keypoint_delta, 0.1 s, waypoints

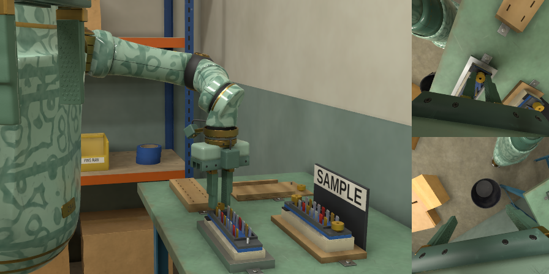R -130 47 418, 0 100 0, 14 0 99, 110. L 29 322 1021, -1 100 0, 85 1 52, 20. Base. Camera 384, 0 18 98, 100 -1 0

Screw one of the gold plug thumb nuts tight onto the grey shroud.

R500500500 L499500501489499479515500518 B500500500
